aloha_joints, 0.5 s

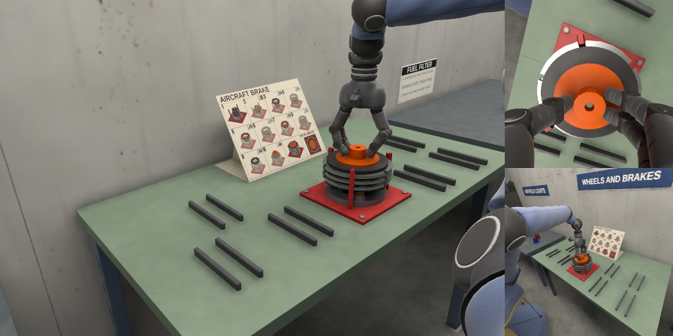R joints 29 140 -27 122 -73 41 115, 336 -682 139, 0 0 -100, 98 -20 0, 41, tips 0 -32 177, 15 31 178, -15 31 178. Torso joints 304. Base. Camera 244 291 513, 34 -85 -41, -94 -35 -4
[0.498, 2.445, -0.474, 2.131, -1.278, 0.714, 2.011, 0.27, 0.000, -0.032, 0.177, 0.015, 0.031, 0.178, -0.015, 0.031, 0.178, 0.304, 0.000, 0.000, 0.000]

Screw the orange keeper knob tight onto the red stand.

[0.499, 2.444, -0.472, 2.131, -1.281, 0.714, 2.036, 0.11, 0.000, -0.011, 0.170, 0.015, 0.014, 0.174, -0.015, 0.014, 0.174, 0.304, 0.000, 0.000, 0.000]
